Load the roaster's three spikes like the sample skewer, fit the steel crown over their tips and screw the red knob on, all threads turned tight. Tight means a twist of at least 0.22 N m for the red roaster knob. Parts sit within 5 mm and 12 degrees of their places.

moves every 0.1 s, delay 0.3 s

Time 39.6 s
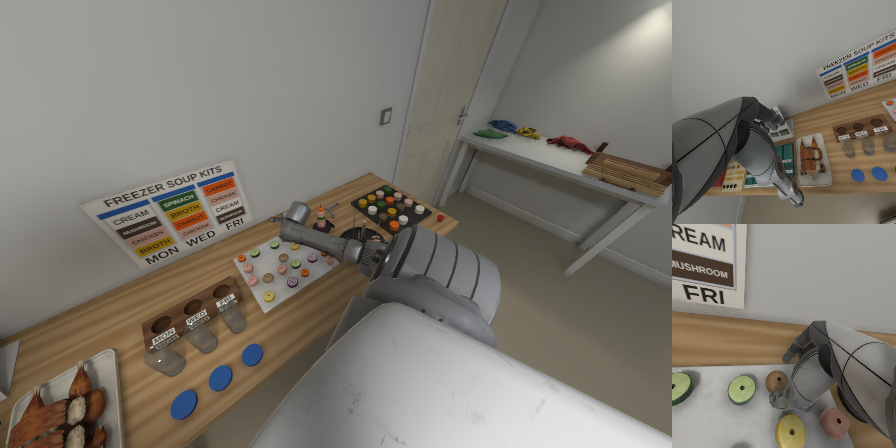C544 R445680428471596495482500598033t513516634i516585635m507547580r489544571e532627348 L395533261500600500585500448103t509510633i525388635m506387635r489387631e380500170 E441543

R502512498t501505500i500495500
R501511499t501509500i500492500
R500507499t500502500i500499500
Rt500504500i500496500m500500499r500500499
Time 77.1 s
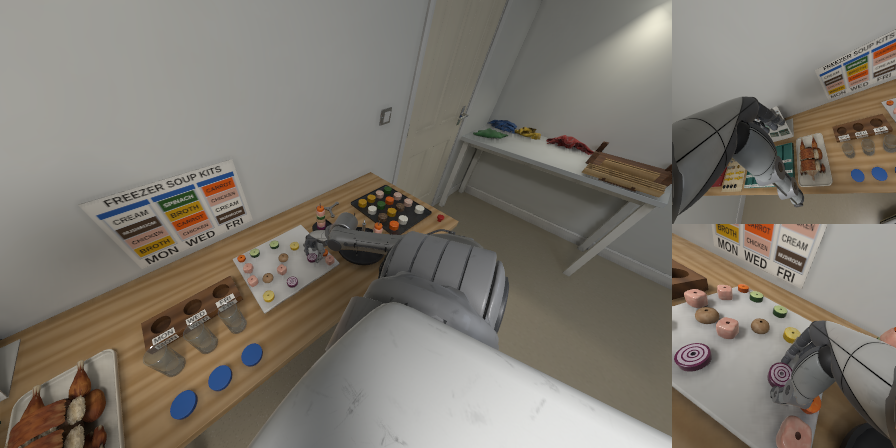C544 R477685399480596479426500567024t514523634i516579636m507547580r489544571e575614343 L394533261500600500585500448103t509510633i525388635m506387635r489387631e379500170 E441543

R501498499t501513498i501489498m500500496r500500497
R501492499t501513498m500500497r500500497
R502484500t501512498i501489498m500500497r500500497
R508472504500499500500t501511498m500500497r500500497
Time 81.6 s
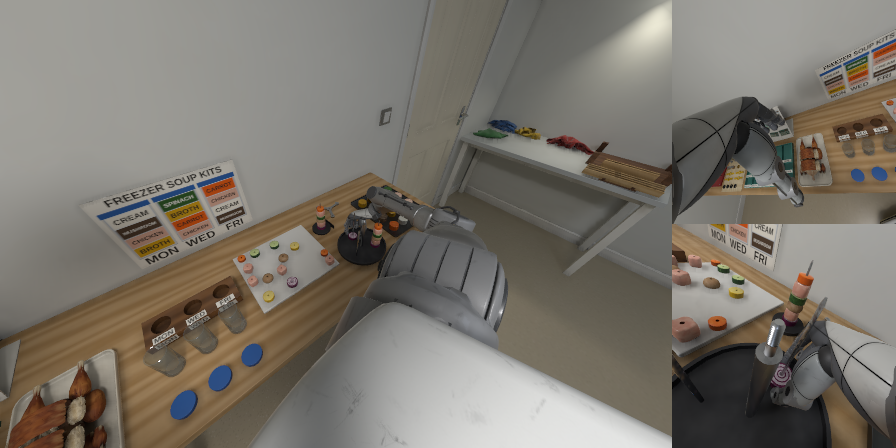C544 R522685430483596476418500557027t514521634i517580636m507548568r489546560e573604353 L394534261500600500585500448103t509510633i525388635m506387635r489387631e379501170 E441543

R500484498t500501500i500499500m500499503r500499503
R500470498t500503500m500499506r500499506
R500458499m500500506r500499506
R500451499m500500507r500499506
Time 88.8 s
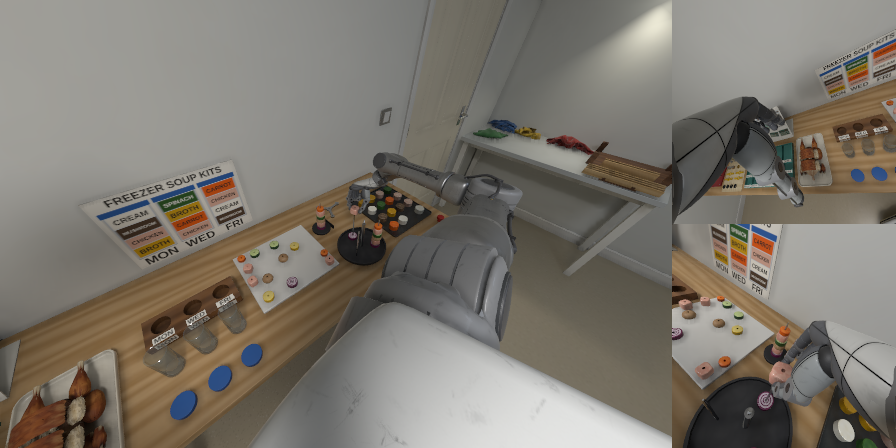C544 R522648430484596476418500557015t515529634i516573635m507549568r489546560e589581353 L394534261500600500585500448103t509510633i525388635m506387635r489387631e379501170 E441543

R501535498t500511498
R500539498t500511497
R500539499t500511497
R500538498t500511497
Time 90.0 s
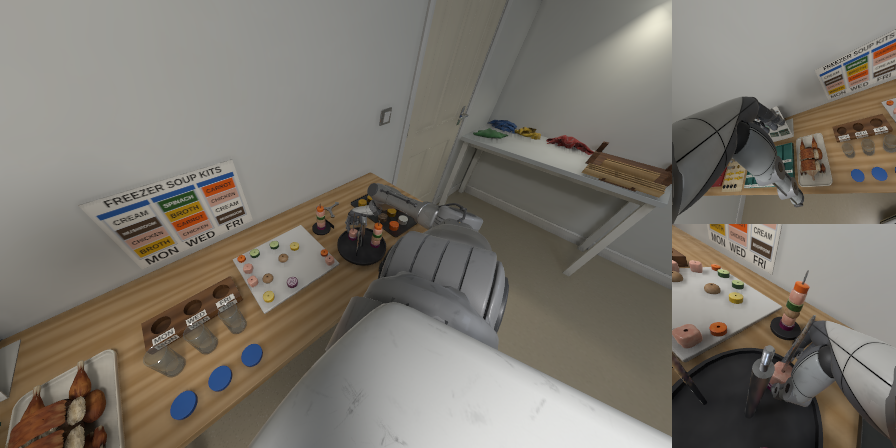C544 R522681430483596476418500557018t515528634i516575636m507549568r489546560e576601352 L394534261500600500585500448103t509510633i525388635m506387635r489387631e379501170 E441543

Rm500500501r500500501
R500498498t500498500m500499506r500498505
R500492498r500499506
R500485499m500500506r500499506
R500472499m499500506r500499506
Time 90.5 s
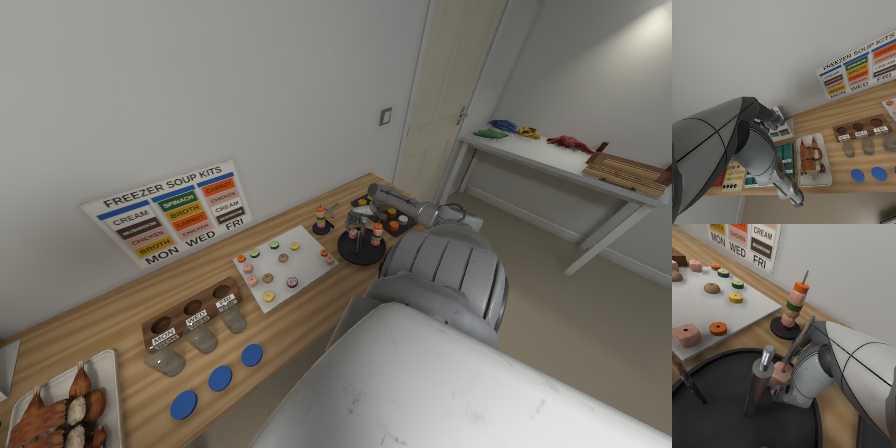C544 R522681430483596476418500557022t514525634i516578636m507549568r489546560e576601352 L394534261500600500585500448103t509510633i525388635m506387635r489387631e379501170 E441543

R500460498m500500502r500499505
R499453497m500500502
R495453496m500500502r500500502
R487463493
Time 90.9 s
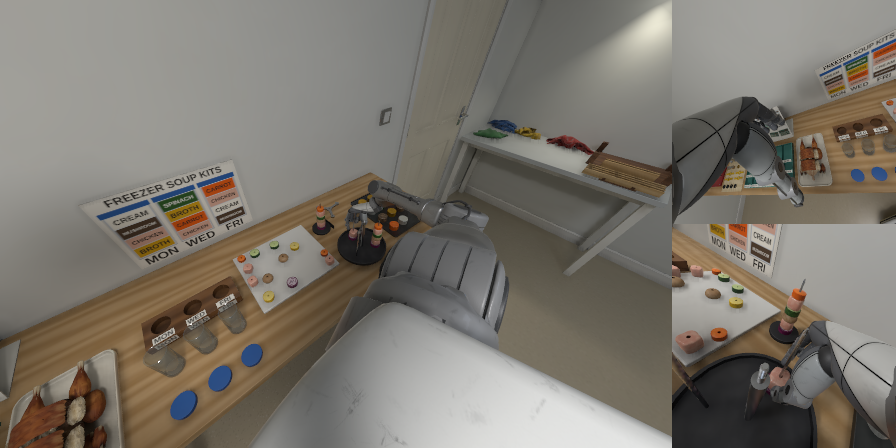C544 R522675430484596476418500558023t514524634i516578636m507548575r489544567e580597352 L394534261500600500585500448103t509510633i525388635m506387635r489387631e379501170 E441543

R478476489m500500502e503485505
R467493485m500500502e497494506
R460507482t500499500
R457516480t499495500i500504500
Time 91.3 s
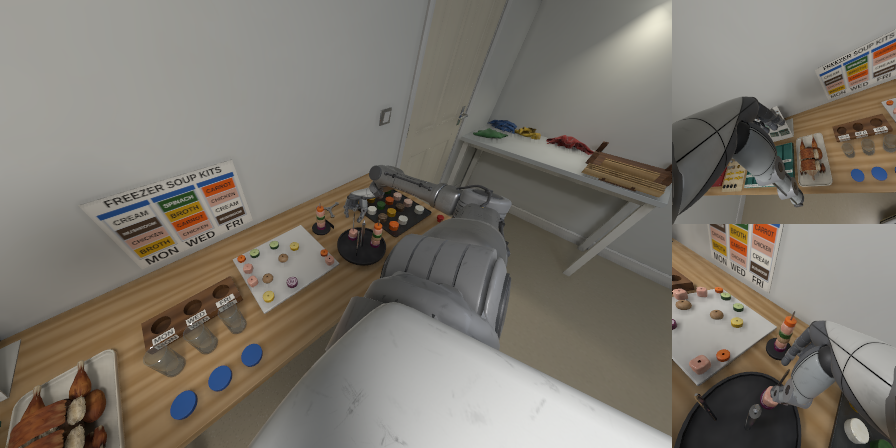C544 R519657429484596477418500558023t514524634i516579636m507547578r489544571e586587352 L394534261500600500585500448103t509510633i525388635m506387635r489387631e379501170 E441543

R457518481t499493500i501507500
R457519480i500506500
R457519480
R457519480
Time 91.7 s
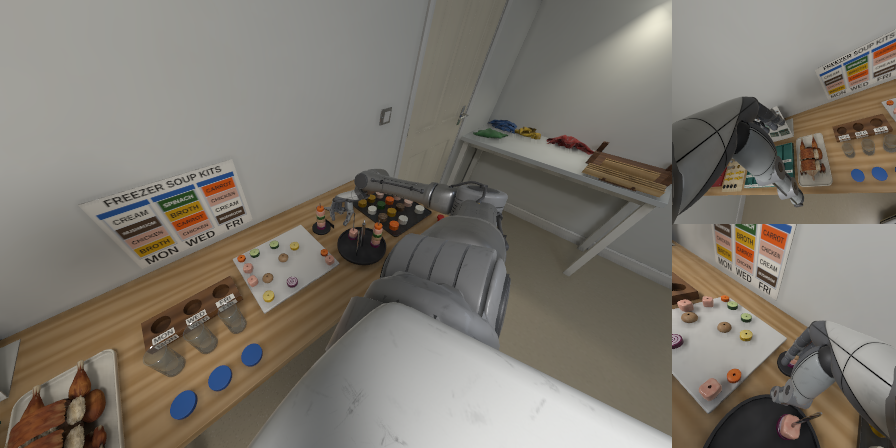C544 R503658423484596476418501557025t514522634i516579636m507547580r489544571e584587354 L394533261500600500585500448103t509510633i525388635m506387635r489387631e379501170 E441543

R457518480
R457518480
R456516480
R456515480
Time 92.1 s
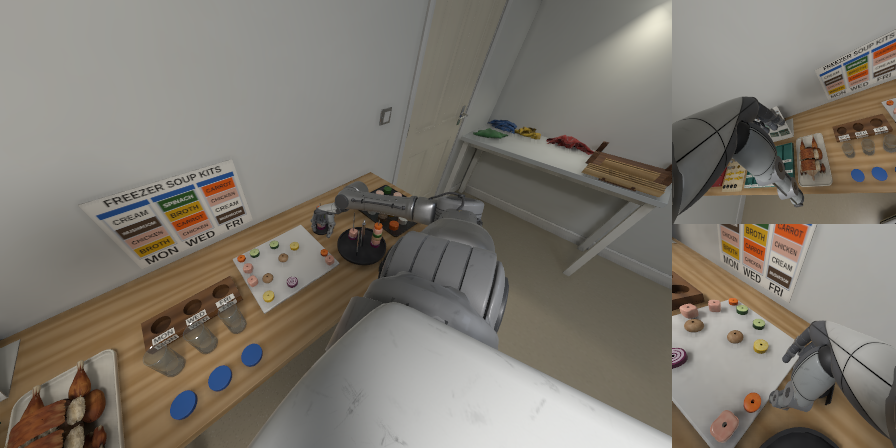C544 R484667415484596476418501557033t513517634i516585636m507547580r489544571e576596356 L394533261500600500585500448103t509510633i525388635m506387635r489387631e379500170 E441543

R456513480
R458511481
R462509482
R473506487
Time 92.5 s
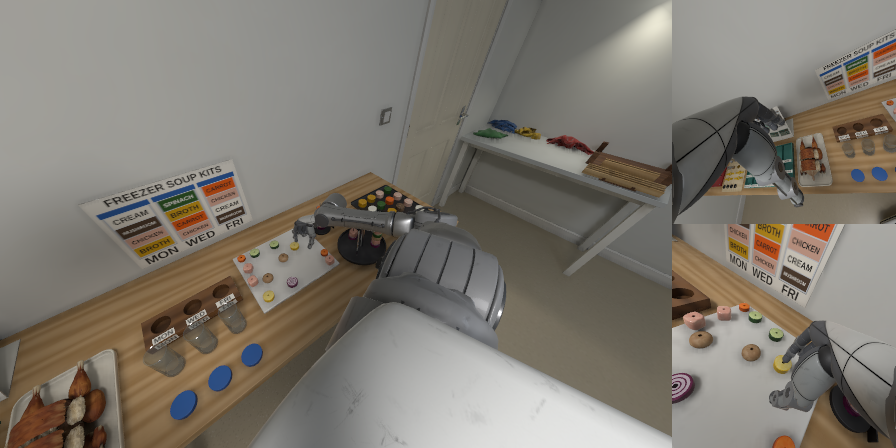C544 R465675407484596476418501557033t513517634i516585636m507547580r489544571e565607356 L394533261500600500585500448103t509510633i525388635m506387635r489387631e379500170 E441543

R484503491
R493500495
hold
hold
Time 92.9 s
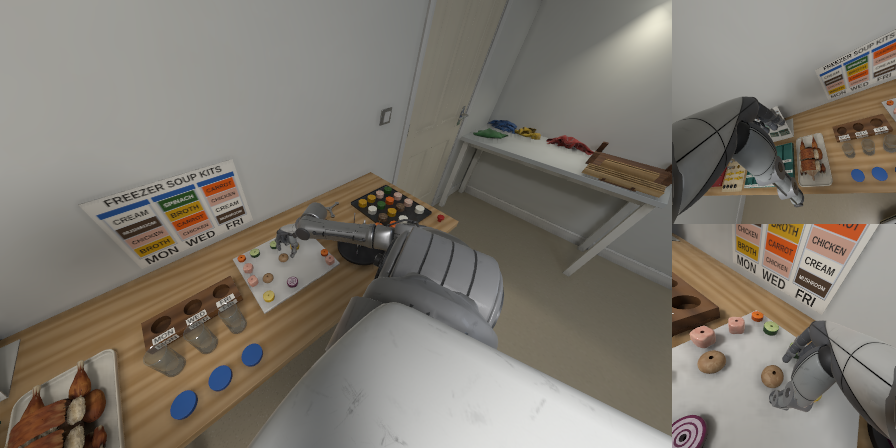C544 R449679401484596476418501557033t513517634i516585636m507547580r489544571e553616354 L394533261500600500585500448103t509510633i525388635m506387635r489387631e380500170 E441543

hold
R501505498
R501511498t500504500i500497500
R501512498t501507500i500494500
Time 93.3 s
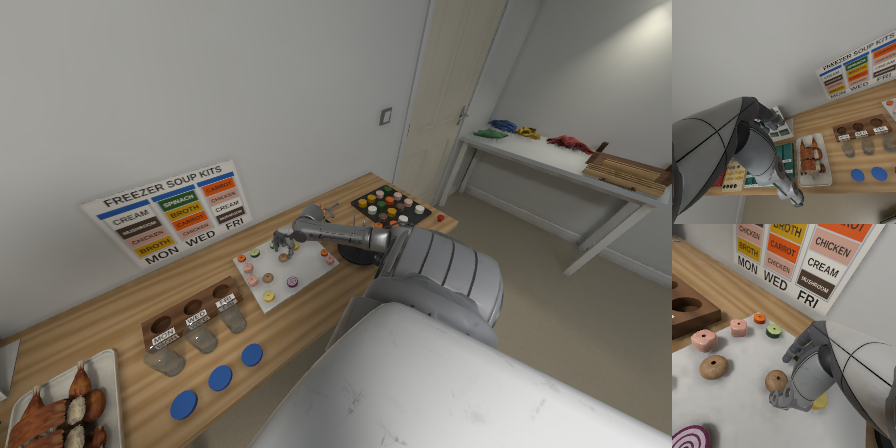C544 R447679400484596476418500557033t513517634i516585636m507547580r489544571e552617354 L394533261500600500585500448103t509510633i525388635m506387635r489387631e379500170 E441543

R500510499
R501506499500500500500i500493500
Rt500503500i500494500
R501500499t500503500
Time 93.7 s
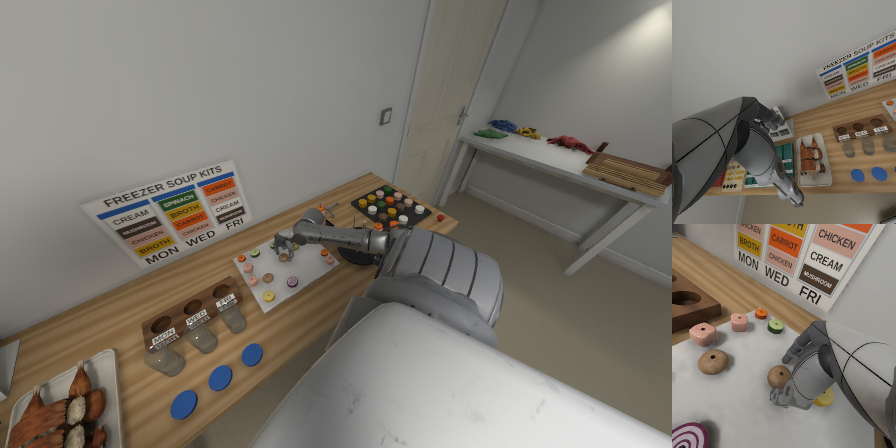C544 R447684400484596476418500557027t514521634i516581636m507547580r489544571e551618353 L394533261500600500585500448103t509510633i525388635m506387635r489387631e379500170 E441543

Rt500499500
R500500499t500504499i501494498r500500499
Rt500508498i501489497m500500497r500500497
R501499499t501512498i502488497
R502493499t501513498i501490498m500500496r500500497
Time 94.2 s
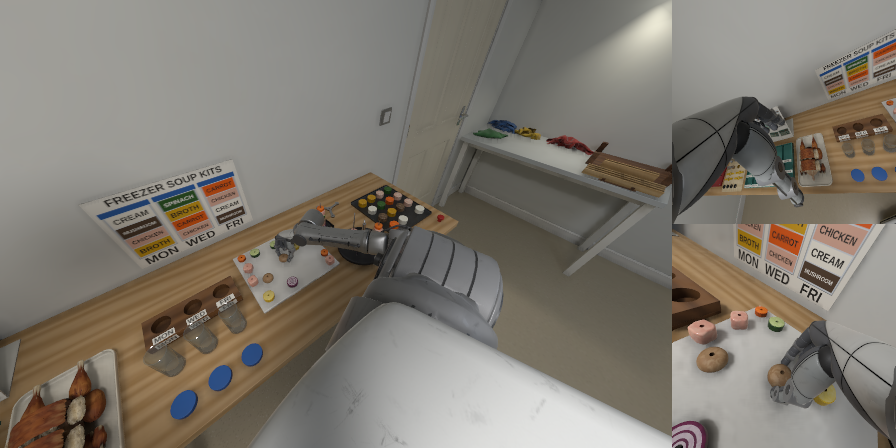C544 R447685400484596476418500557022t514524634i516577636m507547580r489544571e550619353 L394533261500600500585500448103t509510633i525388635m506387635r489387631e379500171 E441543

R504486500t501512498m500500497r500500497
R513476504t500507499i500494499m500500497r500500497
R524469509t500504499i500496499m500500497r500500497
R532467512t500504499i500495499m500500497r500501497
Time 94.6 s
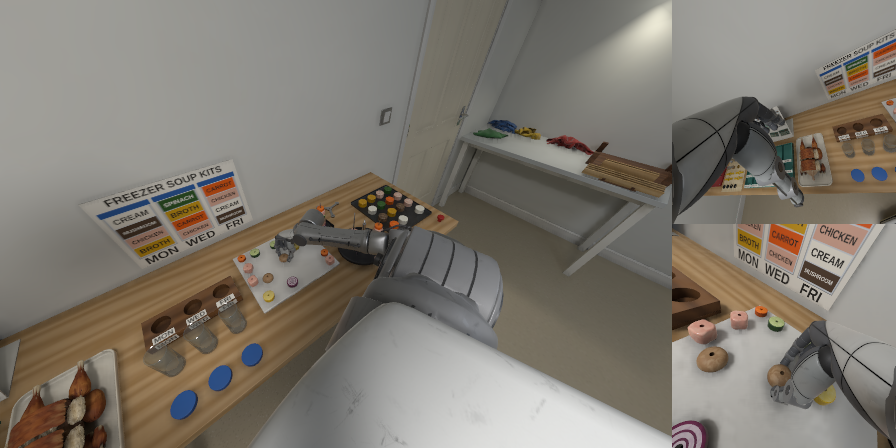C544 R448684400484596476418500557020t514524634i517574635m507548577r489544568e551618353 L394533261500600500585500448103t509510633i525388635m506387635r489387631e379500170 E441543

R538469514t500506499i501494499m500500497
R541471516t500507499i501493499m500500497r500501498
R541473517t500509499i501492499m500501497r500501498
R541474517t501510498i501491498
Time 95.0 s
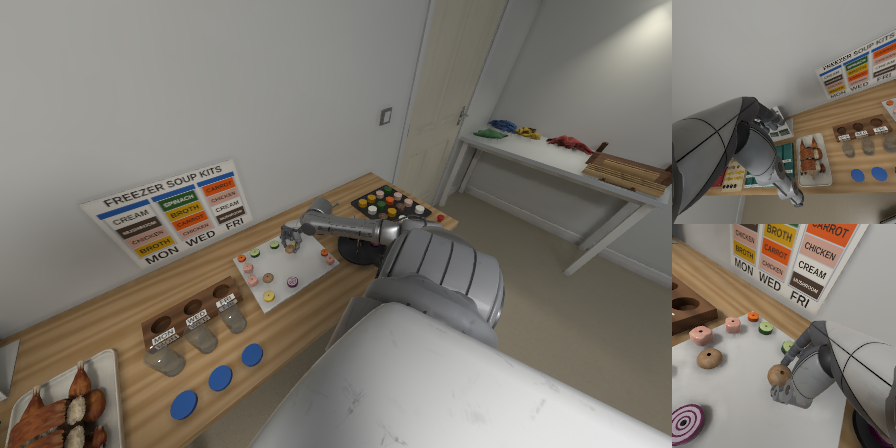C544 R457673404483596476418500558021t514524634i516574635m507548573r489544564e560610355 L395533261500600500585500448103t509510633i525388635m506387635r489387631e380500170 E441543

R543475517t500511498i501489498m500501498r500501498
R544477517t500509498i501490498
R544478517t500508498i501491498
R544480517t500507498i501492498
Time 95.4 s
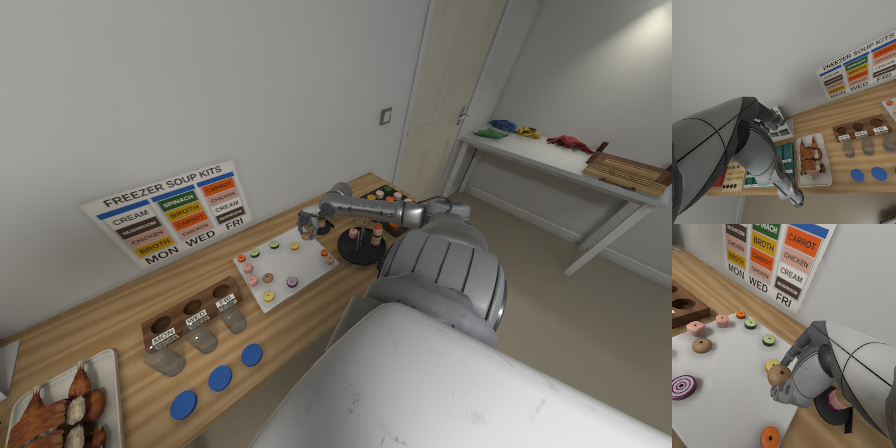C544 R474662411483596476418500558020t514525634i516574635m507548569r489546562e573597357 L394533261500600500585500448103t509510633i525388635m506387635r489387631e379500170 E441543

R545481518t500507499i501493499
R546483518t500508499
R546485518t500510498i501491498
R544488517t500509498i501491498
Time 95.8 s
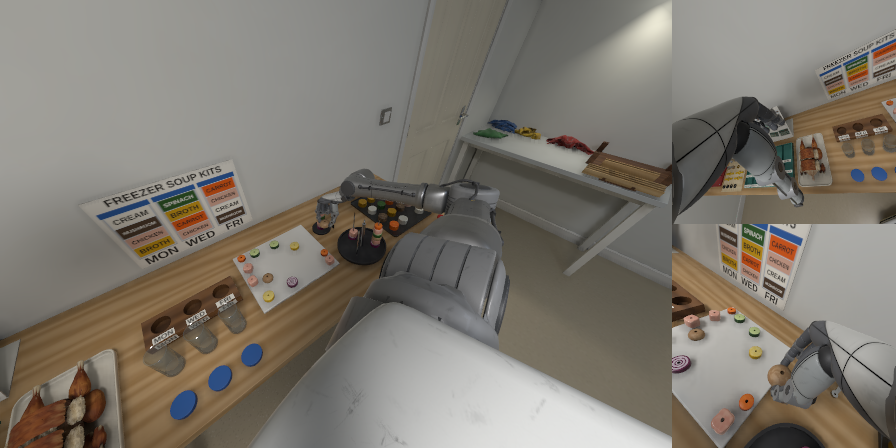C544 R493653419483596476418500557021t514525634i516573635m507549568r489546561e583585356 L394533261500600500585500448103t509510633i525388635m506387635r489387631e379501170 E441543

R539492516t500507499i501493498
R529497511t500506499i501494499
R518499506t500505499i501495499m500499501r500500501
R509500502500500500500t500506499
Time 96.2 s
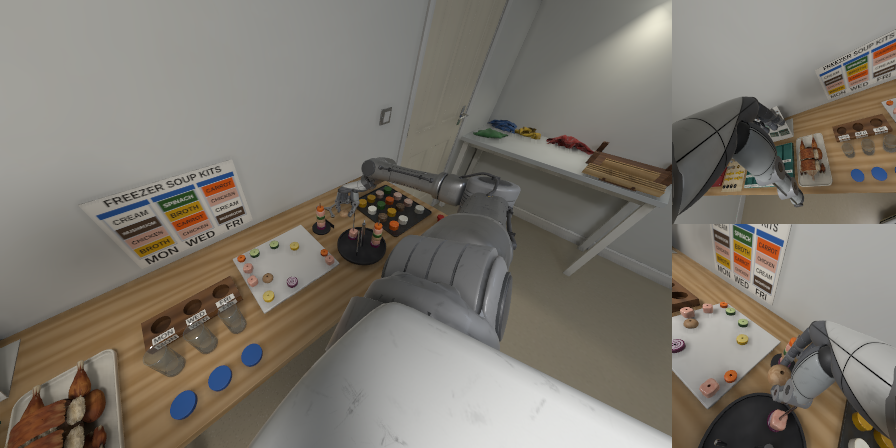C544 R513647427483596476418500557020t514525634i516574636m507549568r489546561e589580353 L394533261500600500585500448103t509510633i525388635m506387635r489387631e379501170 E441543

Rt500504499i500497499m500499502r500499502
Rt500504499m500500503r500499502
Rt500504499m500500503r500499503
Rt500504499i501496499
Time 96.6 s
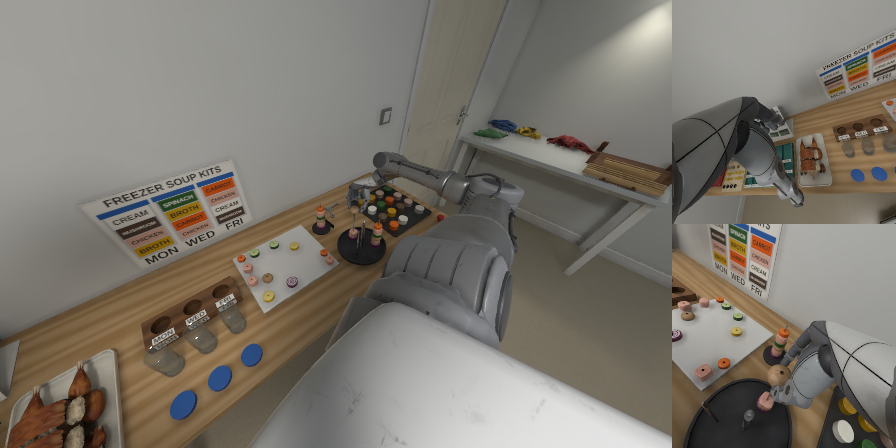C544 R522646430483596476418500557021t514524634i516574636m507548569r489546561e589581353 L394533261500600500585500448103t509510633i525388635m506387635r489387631e379501170 E441543

R500501499i501495499
R499504499t500505499
R499507499t500505500
R500509498
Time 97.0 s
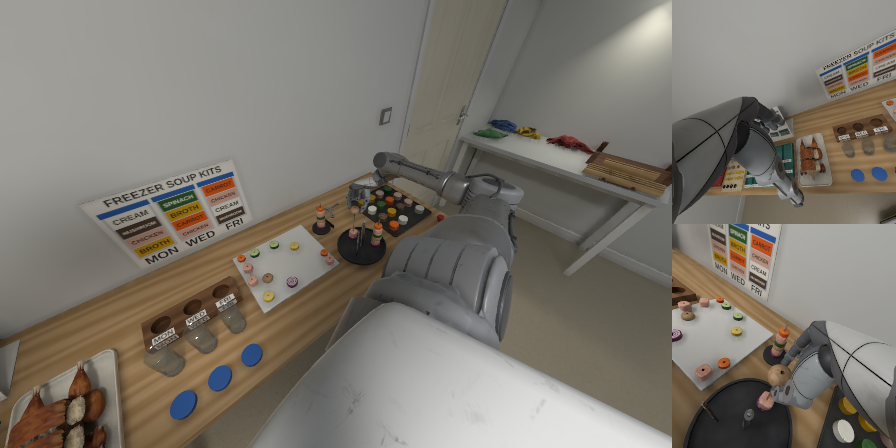C544 R522646430483596476418500557021t514524634i516575635m507548572r489545564e589581353 L394533261500600500585500448103t509510633i525388635m506387635r489387631e379501170 E441543

R501514498
R501521499
R501531499
R500537498
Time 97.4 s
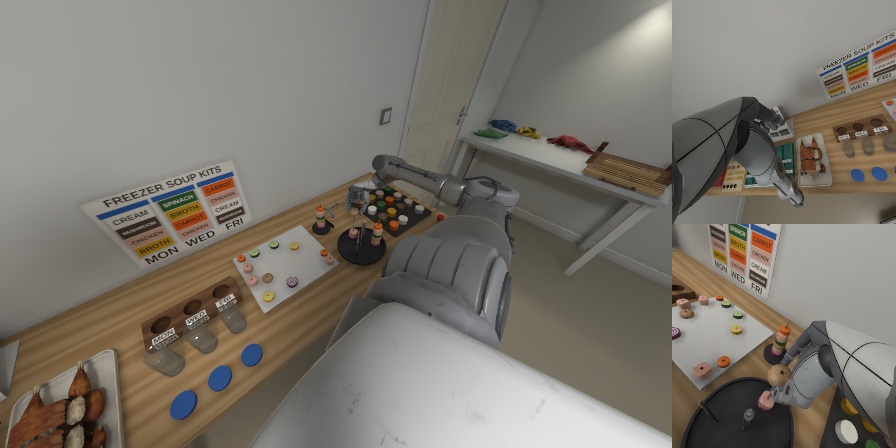C544 R521650430483596476418500557021t514524634i516575635m507548572r489545565e588583353 L394533261500600500585500448103t509510633i525388635m506387635r489387631e379501170 E441543

R500538498t500506499
R500533499t500505499r500500499
R500524498t500502500i500498500r500500499
R500514498t500499500i500501500r500500501
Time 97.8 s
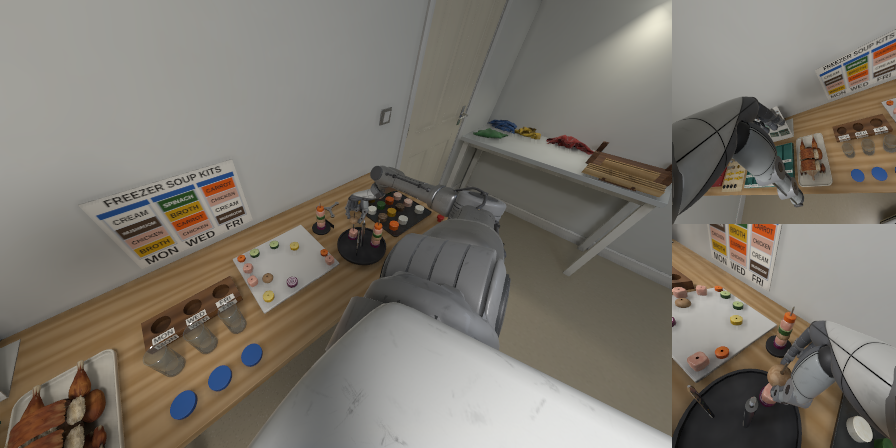C544 R521663431483595476418500557021t514524634i516575635m507548572r489545565e584591353 L394533261500600500585500448103t509510633i525388635m506387635r489387631e379501170 E441543

R501506498r500500501
Rt500499500i500501500
Rt500499500i500501500
Rt499497500i500503500
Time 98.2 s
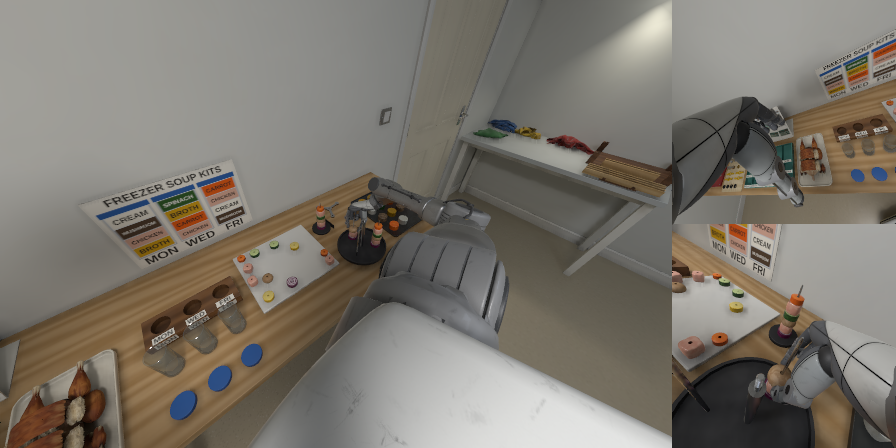C544 R521674430483595476418500557022t514524634i516575635m507548572r489545564e579598352 L394533261500600500585500448103t509510633i525388635m506387635r489387631e379501170 E441543

Rt499496500i500505500m500500502r500499502
Rm500499505r500499504
R500498499t500499500i500503500m500499506r500499505
R500497499m500500505
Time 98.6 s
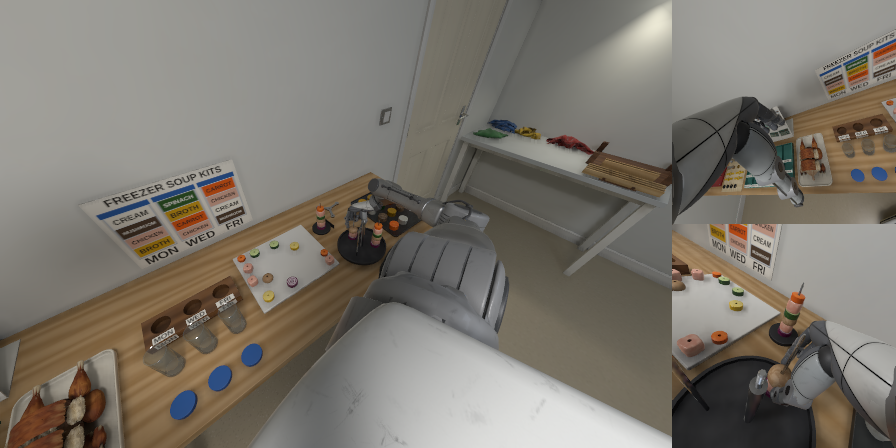C544 R521675430483596476418500557026t514521634i516578635m507548572r489545565e579598352 L394533261500600500585500448103t509510633i525388635m506387635r489387631e379501170 E441543

R500492499m500500503r500500502
R499485498r500500501
R493474497r500500501
R485467495m500500501e508480505
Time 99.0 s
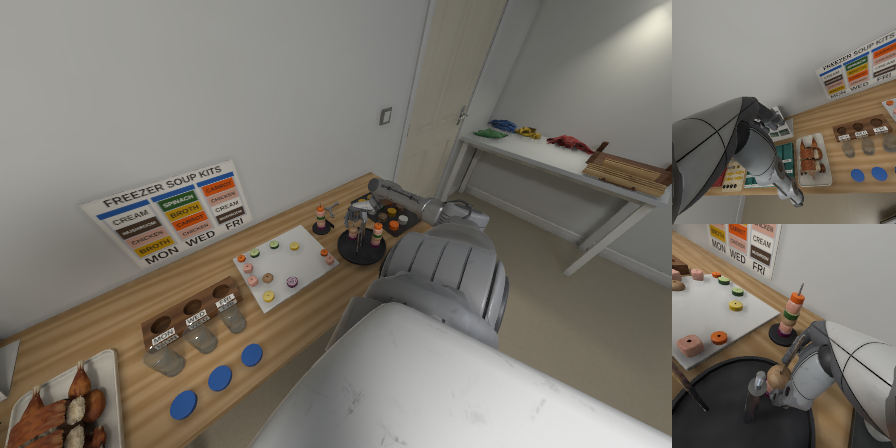C544 R521674431483596476418500557029t513519634i516582635m507547579r489544570e579598352 L394533261500600500585500448103t509510633i525388635m506387635r489387631e379501170 E441543

R471469494
R460476492t500499500i500502500
R452485491t500498500i500503500
R451493491
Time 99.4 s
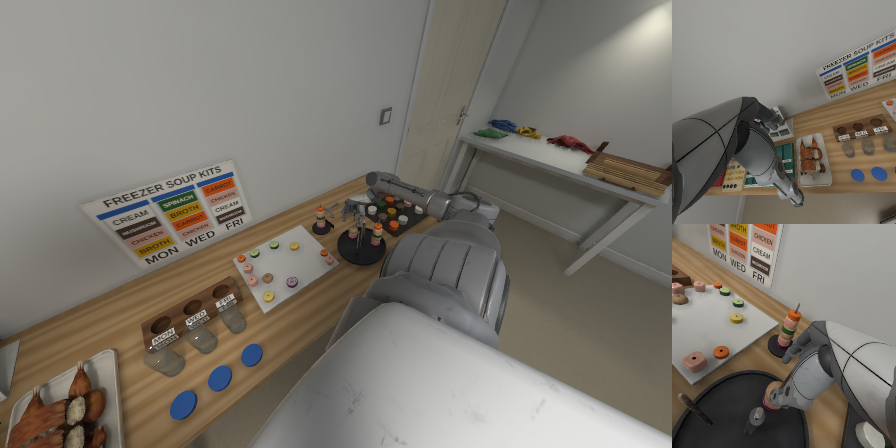C544 R516664430483596476418500557029t513519634i516582635m507547580r489544571e582593353 L394533261500600500585500448103t509510633i525388635m506387635r489387631e379501170 E441543

R450500491500500500500t500498500
R451504490
R450506490
R451508490
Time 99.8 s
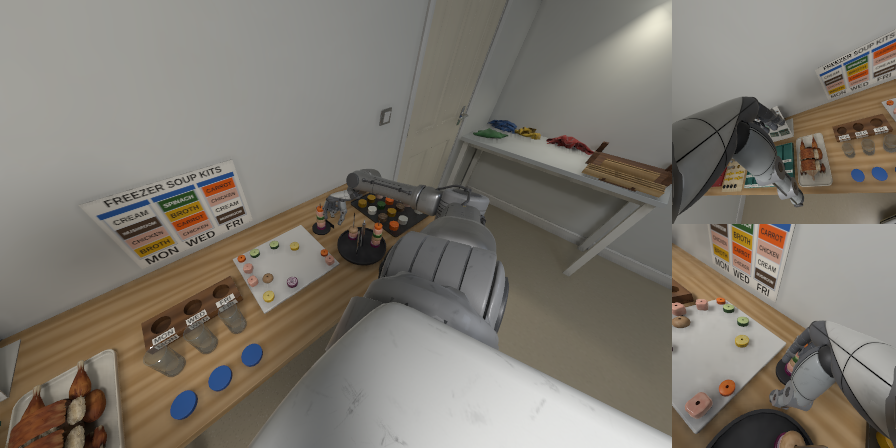C544 R496659427484596476418500557032t513518634i516585635m507547580r489544571e578590357 L394534261500600500585500448103t509510633i525388635m506387635r489387631e379501170 E441543

R452511490
R452513491
R453514491
R453516491
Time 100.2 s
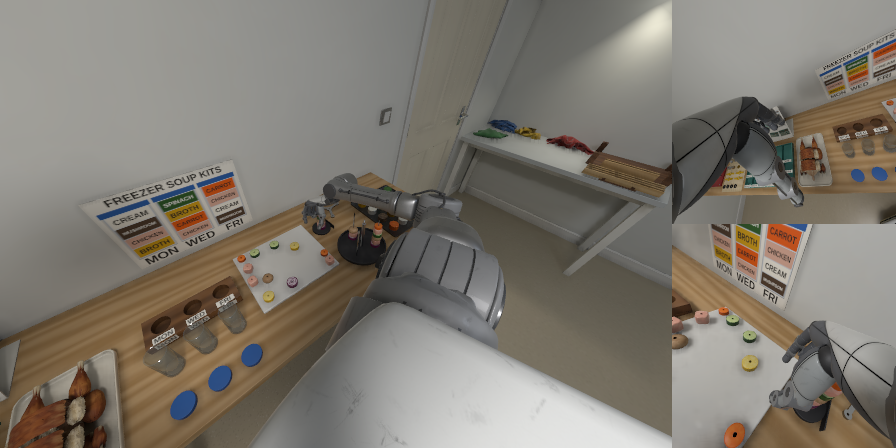C544 R475663424484596475418501557033t513517634i516585635m507547580r489544571e567596361 L394533261500600500585500448103t509510633i525388635m506387635r489387631e379501170 E441543

R454518491
R455519491
R459520491
R465520492
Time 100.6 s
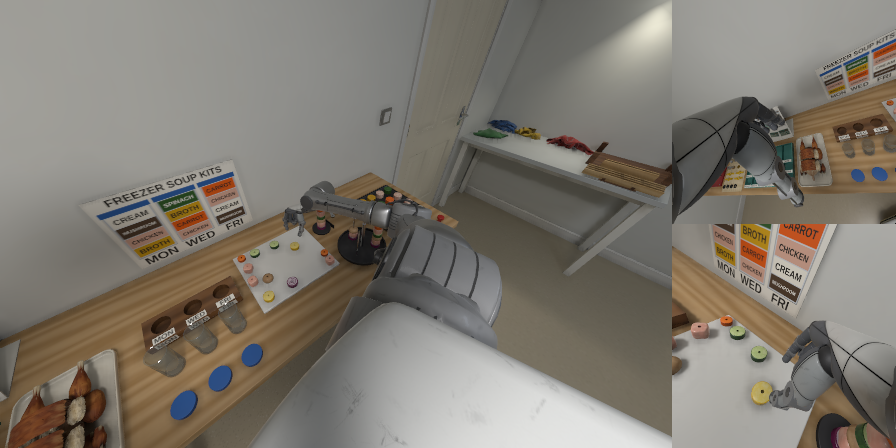C544 R454670421484595475418501557033t513517634i516585635m507547580r489544571e551605363 L394533261500600500585500448103t509510633i525388635m506387635r489387631e379500170 E441543

R475515494
R485509496
R494503498
hold
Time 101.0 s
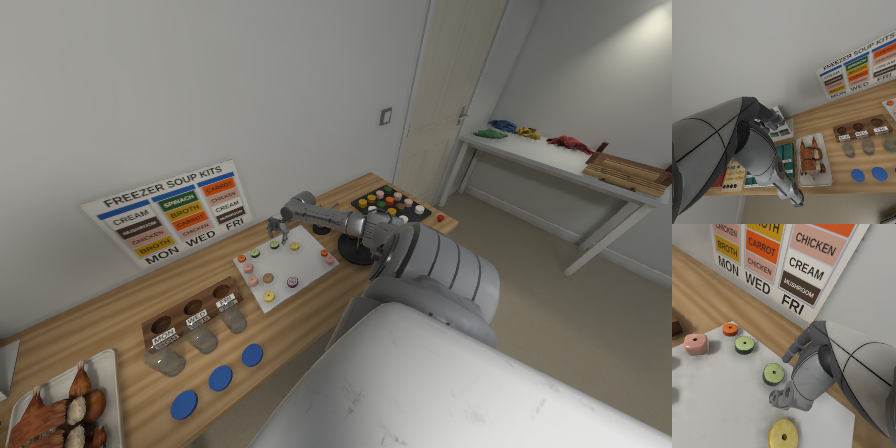C544 R437679418484595475418501557033t513517634i516585635m507547580r489544571e535612362 L395534261500600500585500448103t509510633i525388635m506387635r489387631e380500170 E441543

R501499499
hold
hold
R501503499
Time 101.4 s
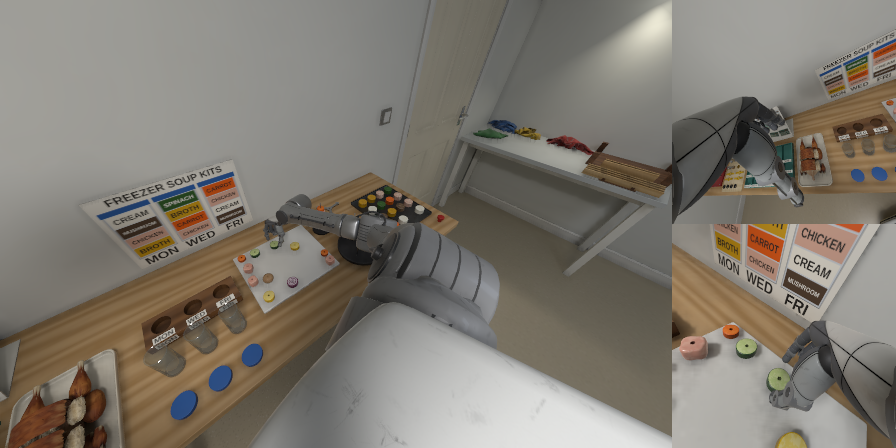C544 R435681418483596476418500557033t513517634i516585635m507547580r489544571e530614361 L395533261500600500585500448103t509510633i525388635m506387635r489387631e380500170 E441543

R502507498t500502500i500498500
R502509498t501506500i500495500
R501508498t501509500i500492500
R500504498t501504500i500495500
Rt501504500i500495500
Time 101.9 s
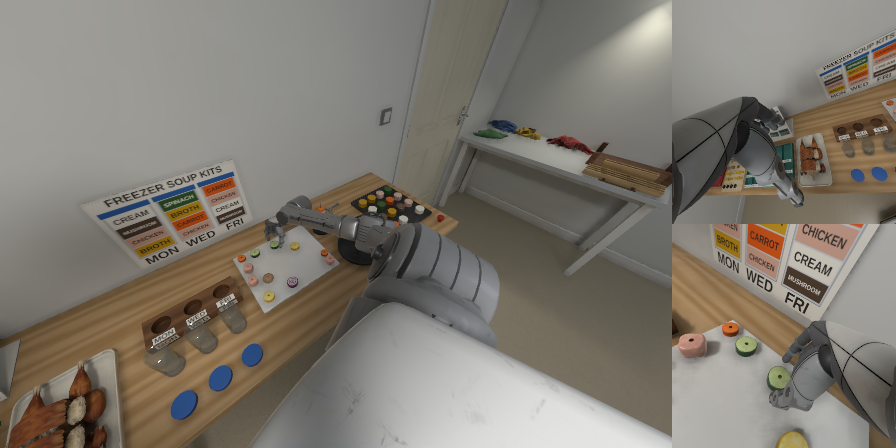C544 R435683418483596476418500557032t513517634i516584635m507547580r489544571e530614360 L395534261500600500585500448103t509510633i525388635m506387635r489387631e380500170 E441543

Rt501503500i500495500
R500499499t500501500i500498500
Rt500504499i500496499m500500499
Rt501509498i501492498m500500497r500500497
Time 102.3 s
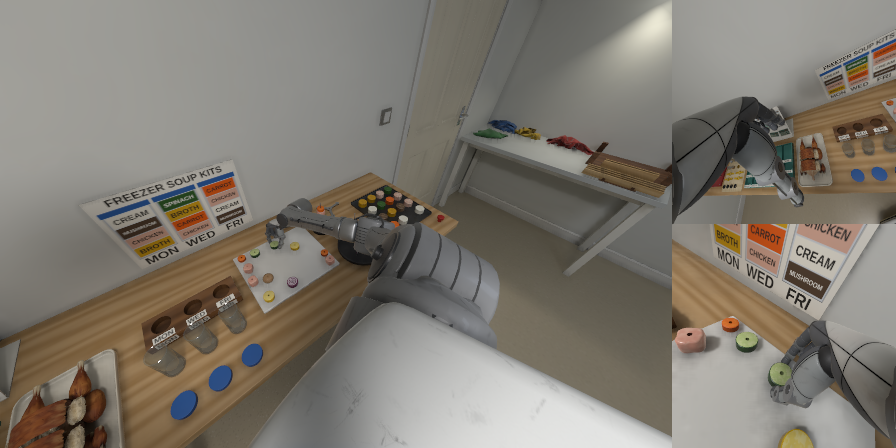C544 R435685418483596476418500557022t514524634i516577636m507547580r489544571e529615360 L395533261500600500585500448103t509510633i525388635m506387635r489387631e380500170 E441543

R501498498t501512497i502489497m500500496
R502492498t500511498i501490498r500500497
R506484500t501511498i501489498m500500497r500500497
R517475502t501511498m500500497r500500497
R530468503t500511498m500500497r500500497
R540466504t500511498m500500497r500501497
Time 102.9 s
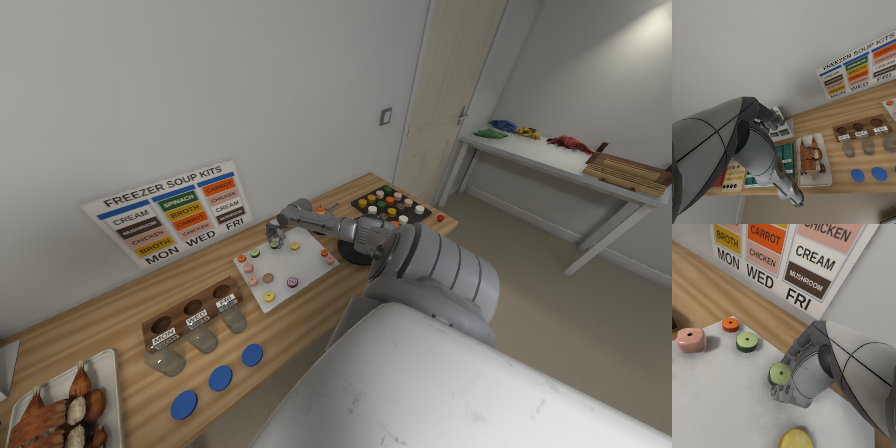C544 R435684417483596476418500557019t514526634i517575635m507547577r489544568e529615360 L395534261500600500585500448103t509510633i525388635m506387635r489387631e380500170 E441543

R546469506t500511498m500500497r500501497
R548471507t500511498m500500497r500501497
R549473507t500511498m500500497r500501497
R549475506t500511498m500501497
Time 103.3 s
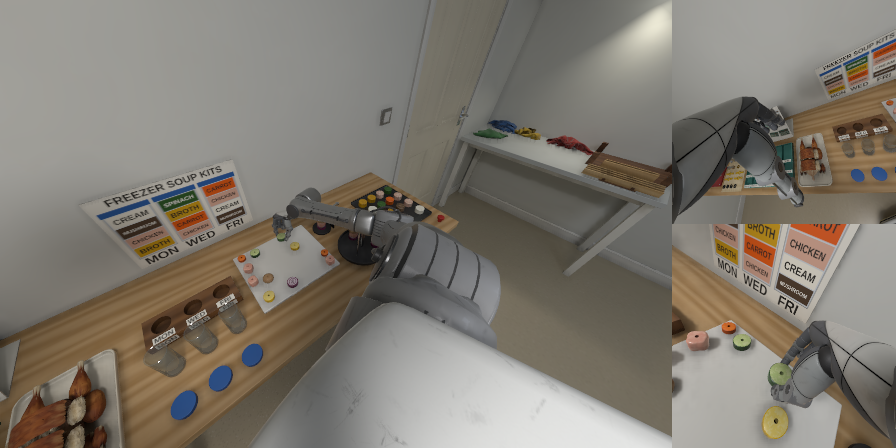C544 R446673419483596476418500557019t515526634i516575635m507547573r489544564e543609362 L395533261500600500585500448103t509510633i525388635m506387635r489387631e380500170 E441543

R550476506t500511498r500501499
R551477507t500511498
R552478507t500511498m500501499
R552479507t500511498
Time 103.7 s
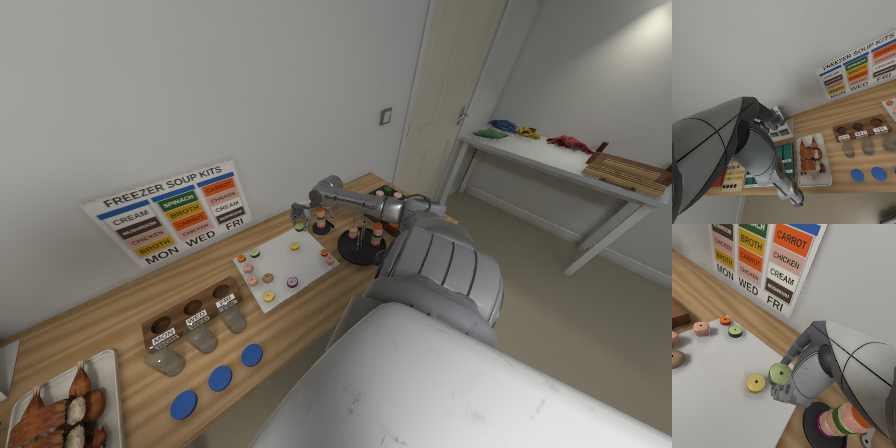C544 R467662422483596476418500558019t515526634i516575635m507547569r489546561e561600362 L394533261500600500585500448103t509510633i525388635m506387635r489387631e379501170 E441543

R552481508t500511498
R553483508t500511498
R553485507t500511498
R551488507t500511498
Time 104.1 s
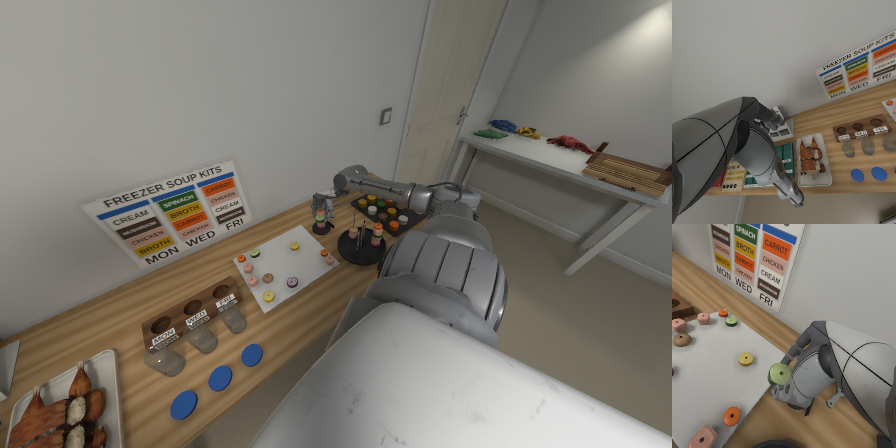C544 R489653425483596476418500557020t515526634i516575635m507549568r489546561e576589359 L394533261500600500585500448103t509510633i525388635m506387635r489387631e379501170 E441543

R547492506t500511498e514491492
R535497504t500511498e507495497
R522499502t500511498
R511500500t500511498
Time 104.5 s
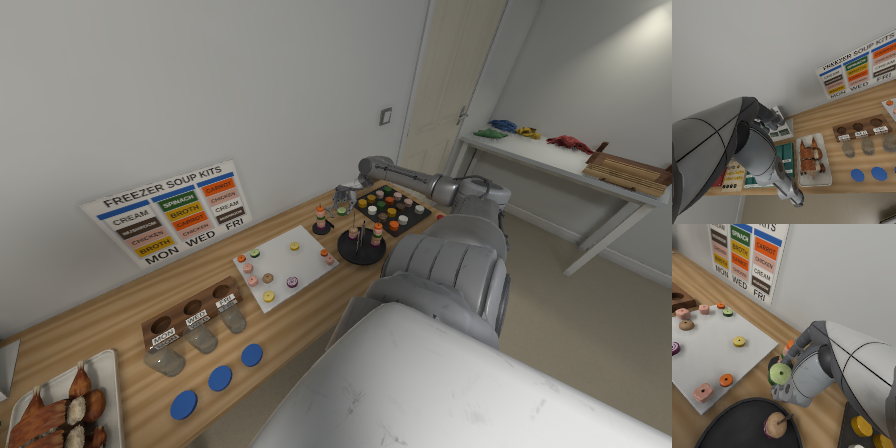C544 R511646429483596476418500557020t514526634i516575635m507549567r489546561e586583354 L394533261500600500585500448103t509510633i525388635m506387635r489387631e379501170 E441543

Rt500511498
Rt500511498
Rt500511498
R501499499t500510498
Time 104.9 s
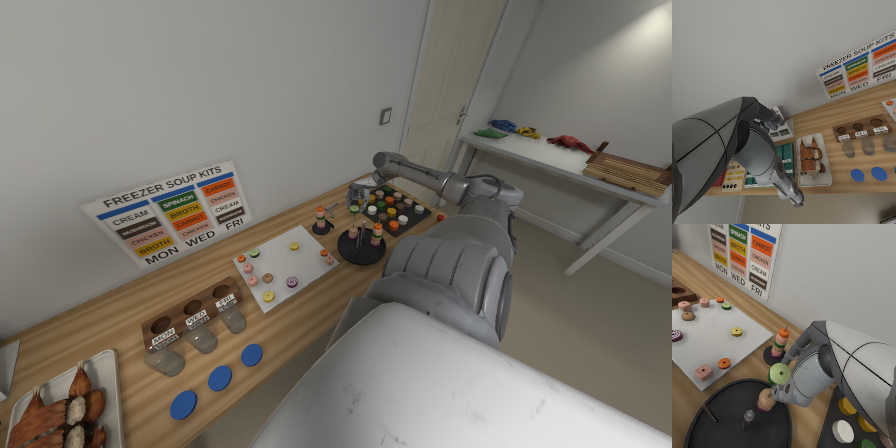C544 R521646430483596476418500557020t514526634i516575635m507549567r489546561e589581352 L394533261500600500585500448103t509510633i525388635m506387635r489387631e379501170 E441543

R501502499t500510498i501490498
R500504498t500510498
R500506498t500510498
R500507498t500510498
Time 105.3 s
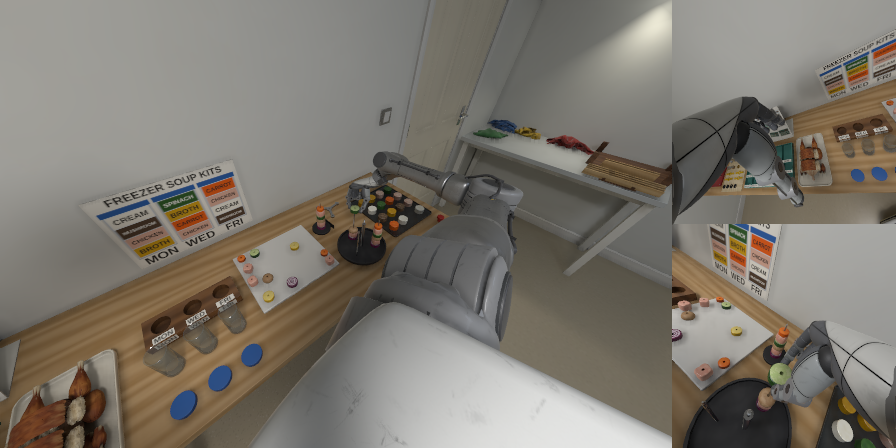C544 R522646431483596476418500557020t514526634i516575635m507549567r489546561e589581353 L394533261500600500585500448103t509510633i525388635m506387635r489387631e379501170 E441543

R500510498t500510498
R500514498t500510498
R501523499t500510498
R501531499t500510498
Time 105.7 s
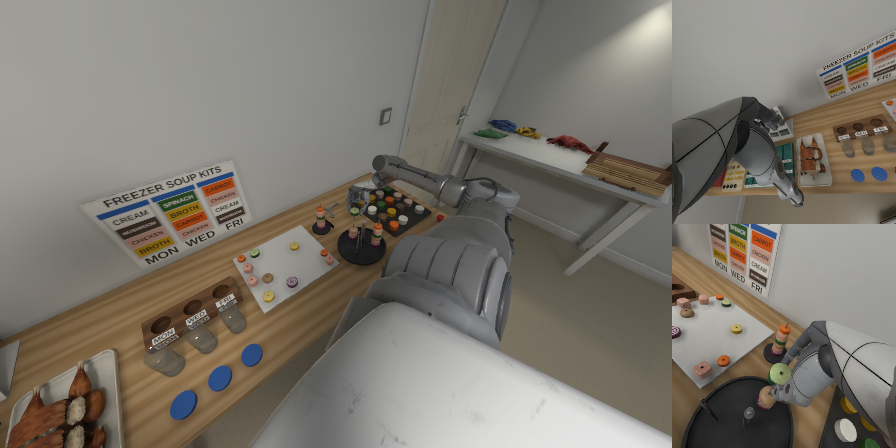C544 R522650430483596476418500557020t514526634i516575635m507549567r489546561e588583352 L394533261500600500585500448103t509510633i525388635m506387635r489387631e379501170 E441543

R500533499501500500500t500510498
R500529499t500507498i501493498
R500521498t500502500i500498500
R500512498t500499500i500501500
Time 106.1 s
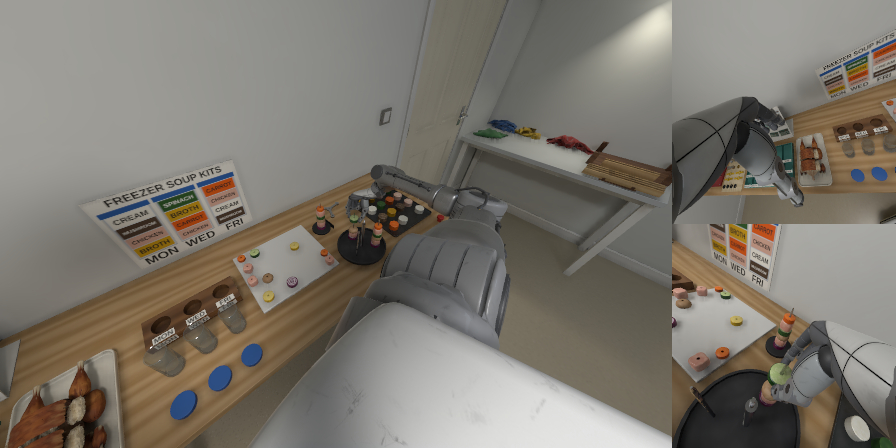C544 R522661431483596476418500557020t514526634i516575635m507549567r489546561e585589352 L394533261500600500585500448103t509510633i525388635m506387635r489387631e379501170 E441543

R501505498
Ri500501500
Rt500499500
Rt499497500i500503500
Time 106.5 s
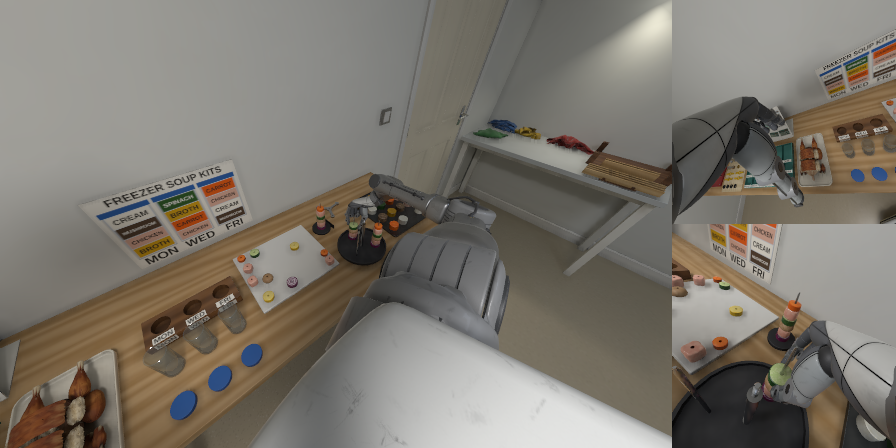C544 R522670430483596476418500557022t514524634i516576635m507549567r489546561e581596352 L394533261500600500585500448103t509510633i525388635m506387635r489387631e379501170 E441543

Rt499494500i500505500m500499504r500499503
Rt499496500m500498507r500499506
Rt500498500i500502500m500498508r500499506
R501497499t500501500i500499500m499499508r500499506
R501492499r500499505
